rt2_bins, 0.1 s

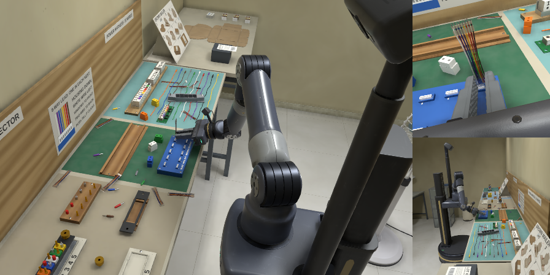R 415 -449 49, 94 -5 -34, -1 -99 10, 13. Base. Camera 175 737 922, 9 -80 -59, -98 -16 8

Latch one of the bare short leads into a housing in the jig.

0 128 129 128 128 128 128 253 128 128 128
